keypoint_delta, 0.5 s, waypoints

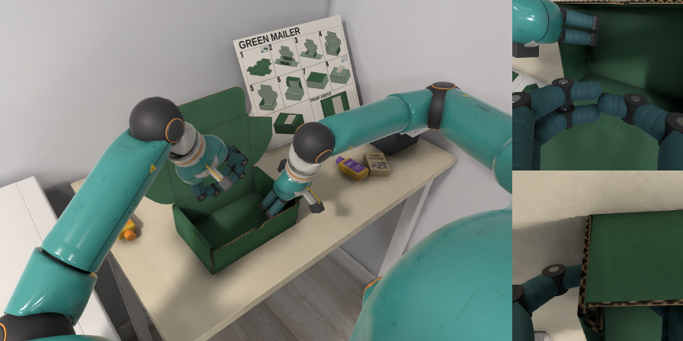R 66 603 594, -17 96 24, -79 1 -61, 7, tips 0 -13 129, 12 12 131, -12 12 130. L -45 468 532, 36 82 44, -70 55 -46, 0, tips 0 9 129, 12 -5 131, -12 -5 131. Base. Camera 617, 1 64 77, 100 -2 0

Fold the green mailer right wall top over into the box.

R500500500494500496506500505t500503499i500499499m500498499 L555526575543472513544459513t500481486i500517489m500517489
